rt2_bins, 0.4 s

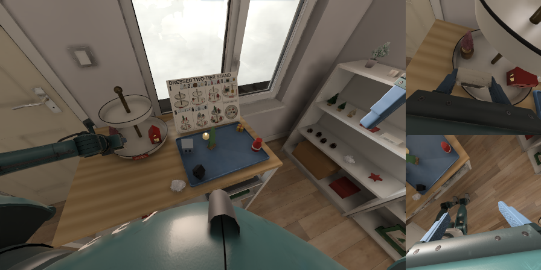R 328 -332 424, 0 0 -100, 0 -100 0, 110. L 469 446 115, 64 30 -71, 43 -90 1, 65. Base. Head 6 46. Camera 109 9 580, 69 7 -72, 11 -99 0

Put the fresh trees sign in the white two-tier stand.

0 128 128 128 128 128 128 0 146 123 102 128 128 128 127 128 128 128 128 128
